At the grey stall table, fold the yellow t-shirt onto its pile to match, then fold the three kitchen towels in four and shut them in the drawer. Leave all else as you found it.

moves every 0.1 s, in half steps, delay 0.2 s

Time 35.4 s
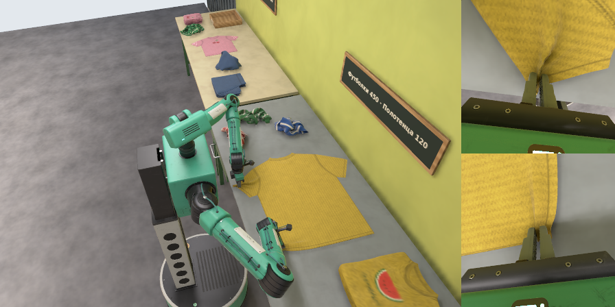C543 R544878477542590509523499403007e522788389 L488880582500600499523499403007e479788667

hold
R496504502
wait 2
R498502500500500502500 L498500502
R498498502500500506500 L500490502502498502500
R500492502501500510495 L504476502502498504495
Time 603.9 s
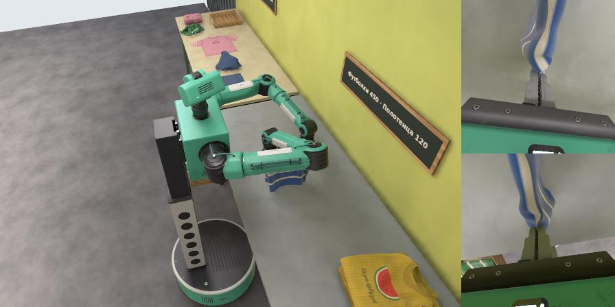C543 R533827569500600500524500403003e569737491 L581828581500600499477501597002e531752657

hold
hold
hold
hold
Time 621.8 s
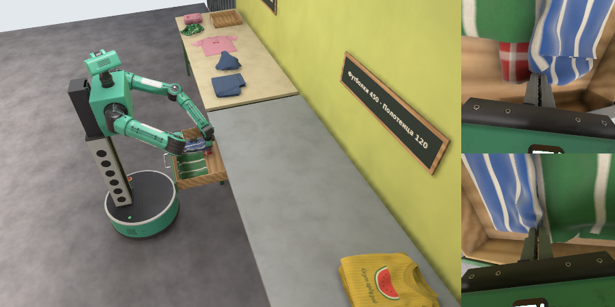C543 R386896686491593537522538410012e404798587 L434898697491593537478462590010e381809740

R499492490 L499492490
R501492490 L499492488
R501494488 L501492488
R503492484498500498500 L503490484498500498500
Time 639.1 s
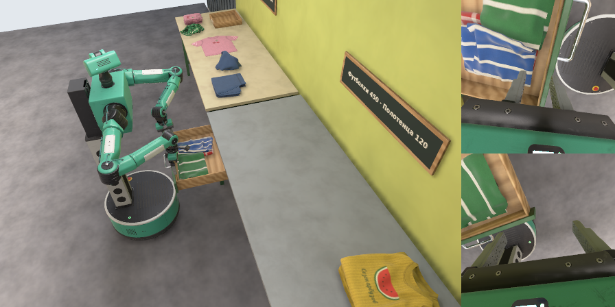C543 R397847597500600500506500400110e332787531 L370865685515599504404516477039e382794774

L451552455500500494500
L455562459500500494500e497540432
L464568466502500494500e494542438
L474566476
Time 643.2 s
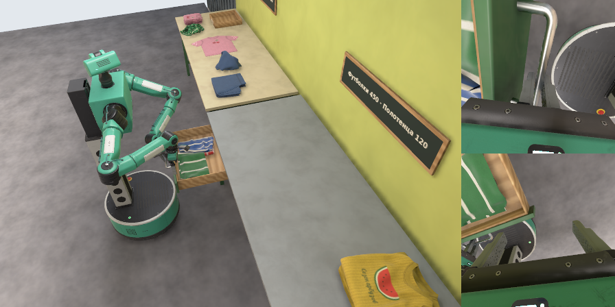C543 R397847597500600500506500400110e332788531 L361905671526596507406526477012e378820749

L549500515503502490500
L549498515503502490500
L549498515503502490500e506480504
L549498513501502488500e506480502
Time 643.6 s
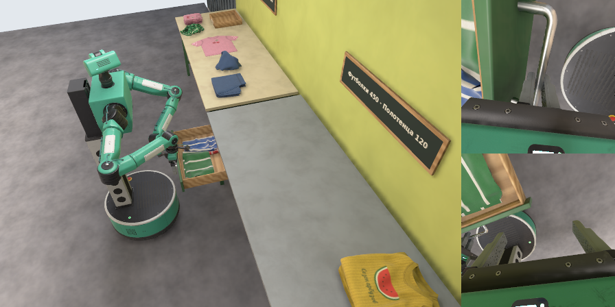C543 R397847597500600500506500400110e332788531 L370905673531595508408532478012e379818751

L549498513503502488500
L549498513503502490500
L549498513503504490500
L549498513501504490500
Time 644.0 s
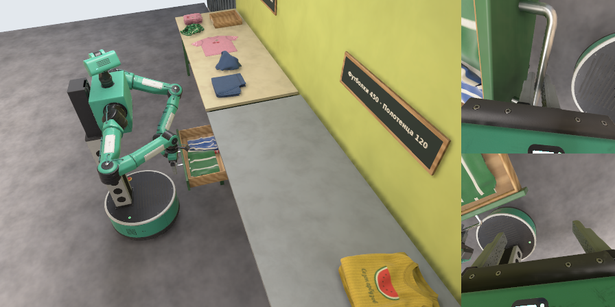C543 R397847597500600500506500400110e332787531 L379905676538592509411539478012e380815752

L549498513501502490500
L547498513501502490500
L547496511503502490500e504488500
L547496511503502490500e506484494
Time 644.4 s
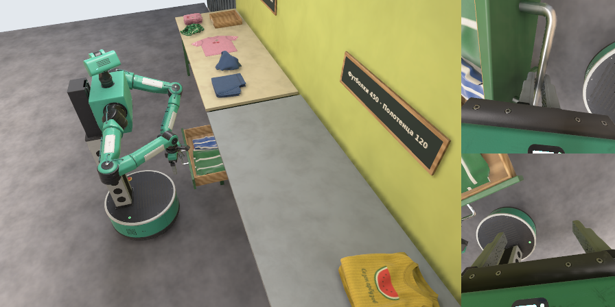C543 R397847597500600500506500400110e332787531 L389905678543590511413544479012e380813754

L549496511503502488500e504490498
L547496511501502488500e497508510
L547496511501502490500e493520515
L547496511503502490500e495514510
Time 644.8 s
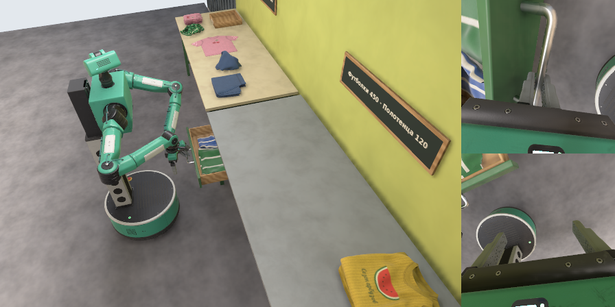C543 R397847597500600500506500400110e332788531 L399905680549586513416551480012e381811754

L549496511503504490500
L547496509501504490500
L543496509
L535496508
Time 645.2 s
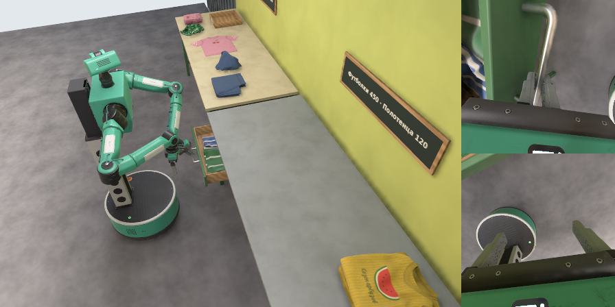C543 R397847597500600500506500400110e332787531 L408905683555583514420556481012e380814757

L528496506502502498500
L520496503
L512496501
hold
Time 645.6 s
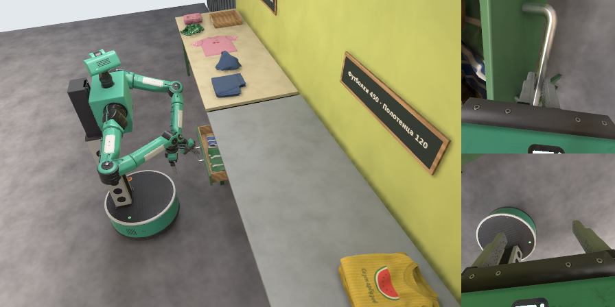C543 R397847597500600500506500400110e332787531 L416905684557581514421558481012e380813758

hold
hold
L508496499500502498500
L518496501500502496500
L530494504
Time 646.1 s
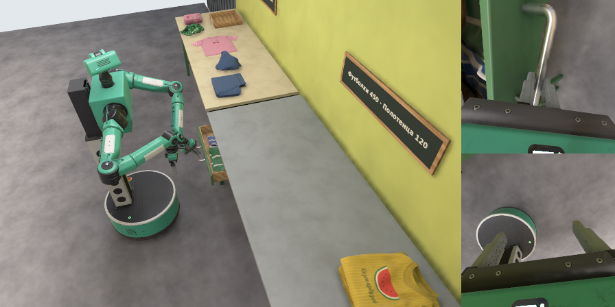C543 R397847597500600500506500400110e332787531 L417905685557581514421559481012e380813758

L534494506500504494500
L539494507501504492500e504492494
L539494507501502492500e503492490
L539494507502502494500
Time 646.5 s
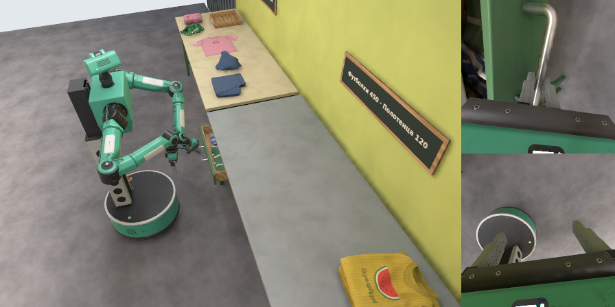C543 R397847597500600500506500400110e332787531 L423904686559580514423560481012e380813758

L537494508502502494500
L537494508502502494500
L537494508501502492500
L528494504
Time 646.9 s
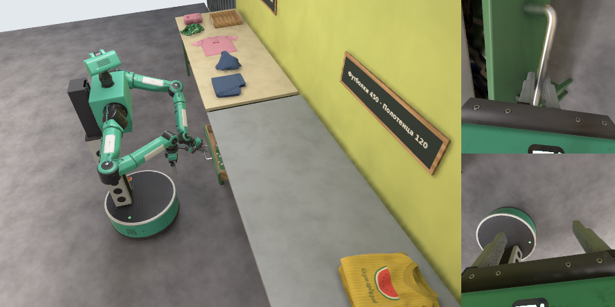C543 R397847597500600500506500400110e332787531 L430904688562577515425564482012e381812757

L518496503502502496500
L508496499
hold
hold
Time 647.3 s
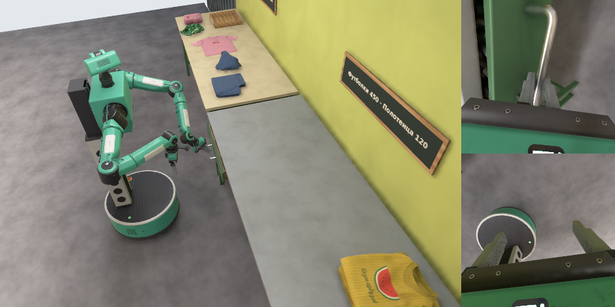C543 R397847597500600500506500400110e332787531 L437904690565575515427566482012e380812757

hold
L504494498
L506494500500504498500
L510494501
L510494501
L510494501
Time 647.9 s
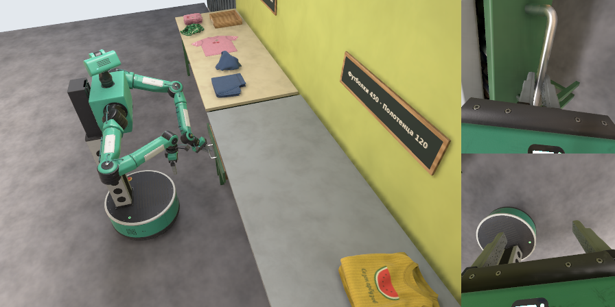C543 R397847597500600500506500400110e332787531 L438904690565574515428567482012e380812757

L508494499
L508494499
L508494499
L508494501e503492492
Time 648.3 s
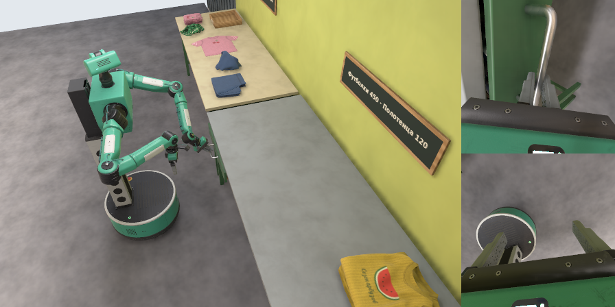C543 R397847597500600500506500400110e332787531 L440904690565574515428567483012e380812757

L510494501
L510494501
L508494499502502500500
L508494499
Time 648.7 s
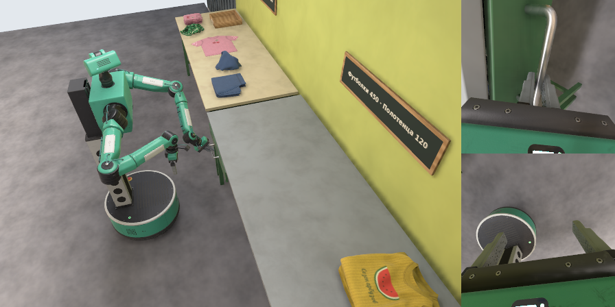C543 R397847597500600500506500400110e332787531 L442904691565574515428567483012e381811756

L508494499
L510494501
L498498500500500500500
L498496500
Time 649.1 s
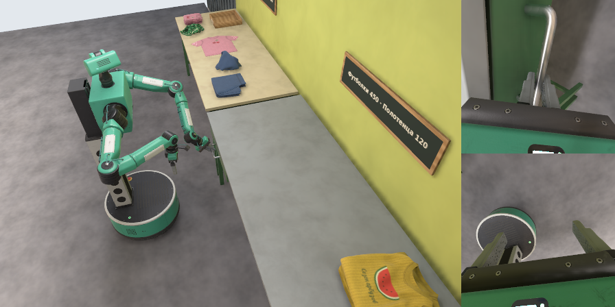C543 R397847597500600500506500400110e332787531 L443904691565574515428567483012e381811756

hold
hold
hold
hold
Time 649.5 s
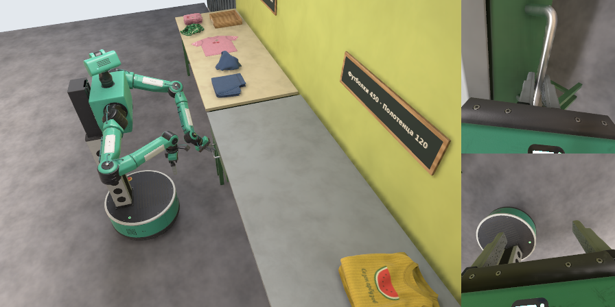C543 R397847597500600500506500400110e332787531 L443904691565575515428567482012e381812756

L500494498502502498510
hold
L498496500502502500511
L496496500
L492494501
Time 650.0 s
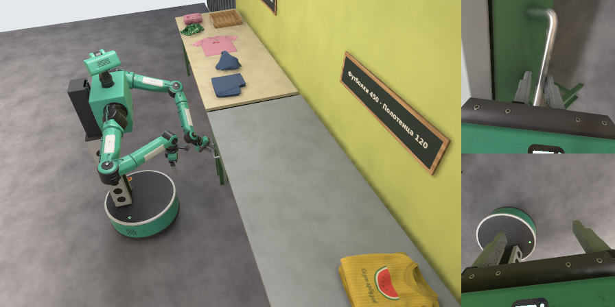C543 R397847597500600500506500400110e332787531 L443904691566574515428567483022e381811756

L486486499
L480478497498500500504
L472468494
L468462494500500500512
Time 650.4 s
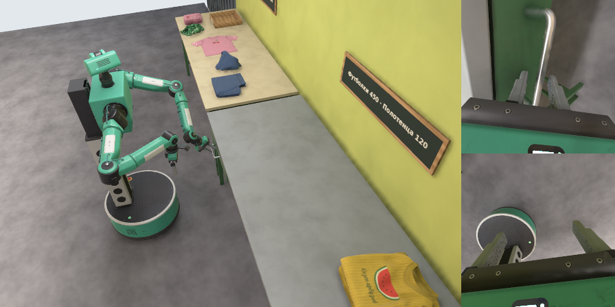C543 R397847597500600500506500400110e332787531 L442903691565574515428567484033e381811756

L465460492
L463460492500500500518e506474504
L458454495e507468508
L448448500500500502510e505468516
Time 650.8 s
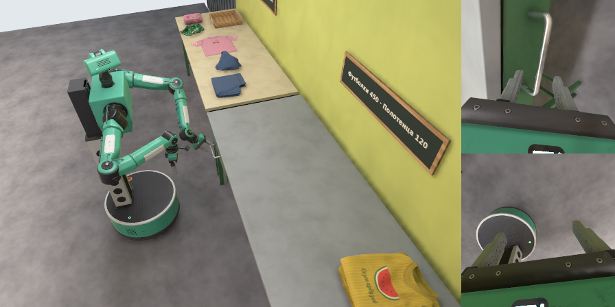C543 R397847597500600500506500400110e332787531 L436896689565574515428567484049e382807759

L438444506499500508500e504466526
L431446515497500514510e502460534
L427446523495500516500e499462542
L424446525495500518511
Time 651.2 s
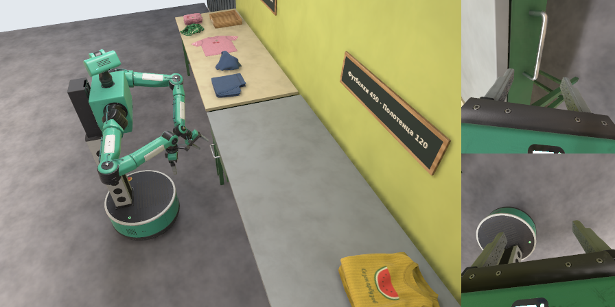C543 R397847597500600500506500400110e332787531 L426886689564576514426565484078e383800763

L424448527497498520500
L426450527497498520507
L430454525497500518500
L437458522497500514505
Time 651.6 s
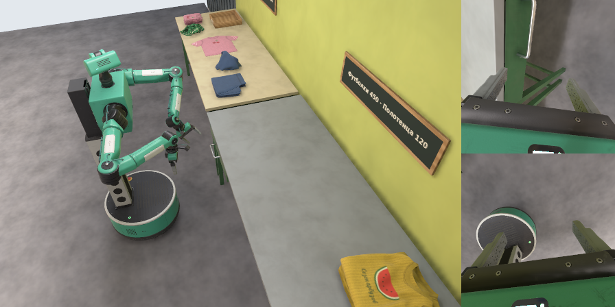C543 R397847597500600500506500400110e332787531 L411875694554584512418555482098e382792773

L449466519497500512500
L461474515497500510500e493484520
L477484510e497486512
hold
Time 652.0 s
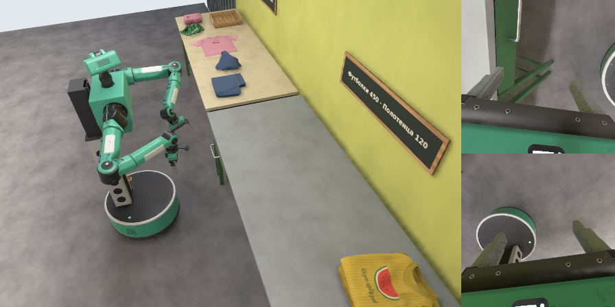C543 R397847597500600500506500400110e332787531 L398866698544589510413546481110e381788781

hold
hold
hold
hold
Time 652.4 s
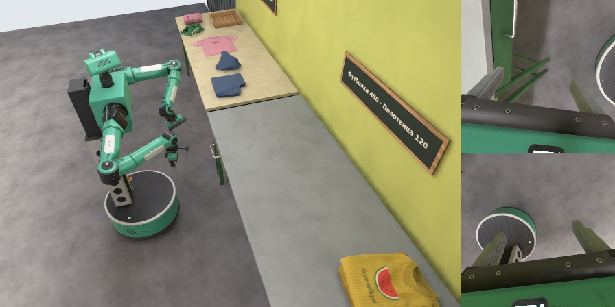C543 R397847597500600500506500400110e332787531 L396864699542590510412543480110e380786782

hold
hold
hold
hold
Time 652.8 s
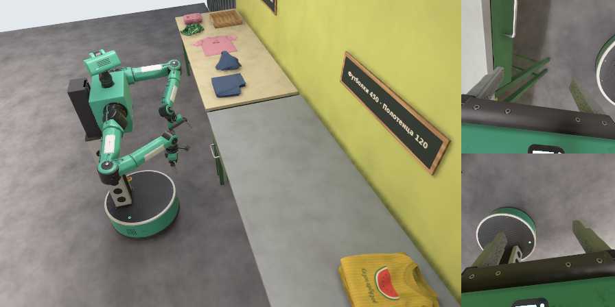C543 R397847597500600500506500400110e332787531 L396865700542590510412543480110e380786782

hold
hold
hold
hold
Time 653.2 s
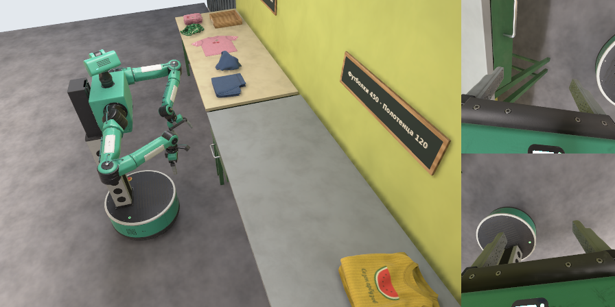C543 R397847597500600500506500400110e332787531 L396865699542590510412543480110e380786782

done
